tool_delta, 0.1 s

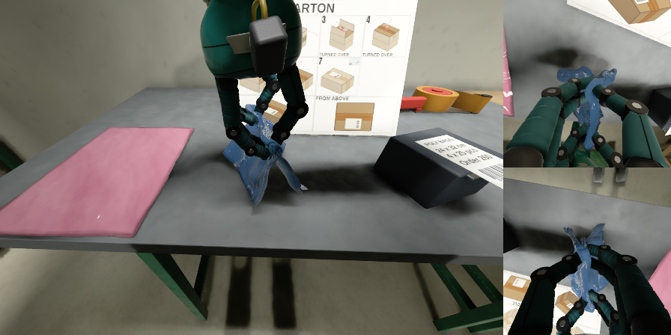R 19 128 200, 16 99 4, -97 16 -18, 0, tips 0 -12 145, 12 5 146, -12 6 146. L -5 130 296, 16 99 3, 97 -16 18, 0, tips 0 15 144, 12 1 145, -12 1 145. Base. Head -7 40. Camera 236, 0 65 76, 100 0 0

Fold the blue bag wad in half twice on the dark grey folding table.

R500487493513501501500t500525486i500481490m500481490 L501514492487500500500t500478489i500516491m500516491 B500500500 E501500
